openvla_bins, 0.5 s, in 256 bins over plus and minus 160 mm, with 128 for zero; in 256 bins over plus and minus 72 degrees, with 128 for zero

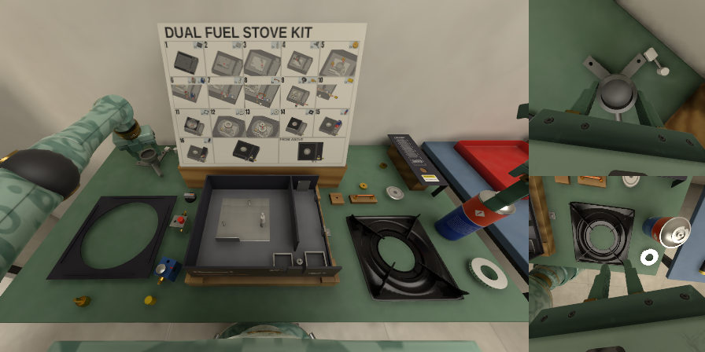R 430 45 339, 0 64 77, 94 -26 22, 24. L -436 -81 703, -7 48 87, 93 -29 24, 61. Base. Head 0 50. Camera 546, 0 -64 -76

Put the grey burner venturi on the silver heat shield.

128 128 128 128 128 128 56 128 119 118 128 128 128 119 128 128 128 128 128
